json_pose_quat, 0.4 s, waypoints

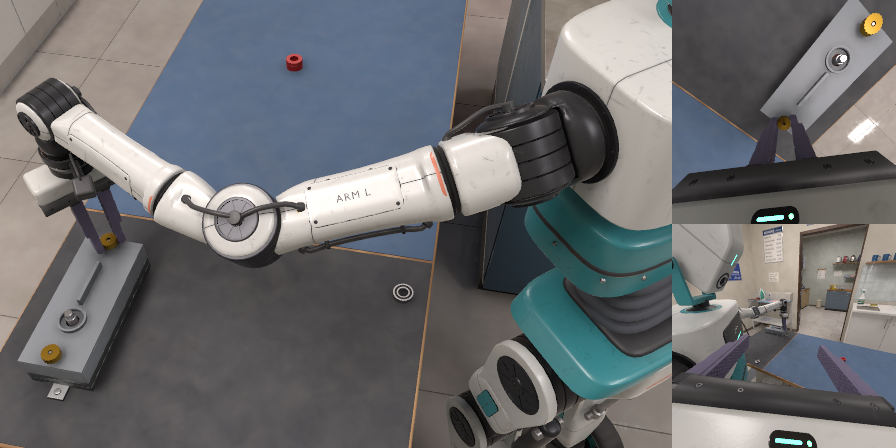R 275 -197 428, 16 97 -19, 97 -19 -16, 128. L 414 673 79, 0 -1 -100, -17 99 -1, 24. Base. Camera -312 654 883, 57 -29 -77, -46 -89 0
{"right": {"position": [0.275, -0.197, 0.428], "rotation": [0.451, -0.628, -0.449, -0.448], "gripper": 0.128}, "left": {"position": [0.414, 0.673, 0.079], "rotation": [0.001, -0.084, 0.996, -0.003], "gripper": 0.024}, "base": [0.000, 0.000, 0.000]}

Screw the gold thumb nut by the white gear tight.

{"left": {"rotation": [0.000, 0.017, 1.000, -0.003], "gripper": 0.013}}
